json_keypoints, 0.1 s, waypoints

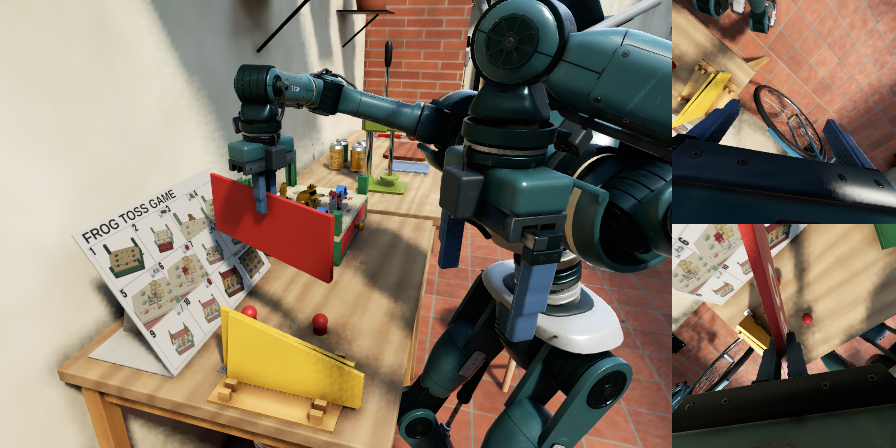R 483 -116 285, 0 -1 -100, -81 -59 0, 9. L 319 314 353, 0 0 -100, 0 100 0, 110. Base. Camera 532 605 563, -22 -89 -40, -97 24 1
{"right": {"points": [482.5, -114.9, 404.5, 494.1, -107.5, 284.5, 470.9, -124.4, 284.6]}, "left": {"points": [318.8, 313.4, 473.4, 319.2, 378.9, 353.7, 319.4, 248.9, 353.2]}, "base": [0.0, 0.0, 0.000]}

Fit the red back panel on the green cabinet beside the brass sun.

{"right": {"points": [470.2, -228.6, 428.1, 479.9, -227.8, 308.0, 461.3, -235.2, 308.2]}, "left": {"points": [319.1, 314.1, 472.9, 319.1, 379.0, 352.9, 319.3, 249.0, 353.0]}, "base": [0.4, 0.5, 0.000]}
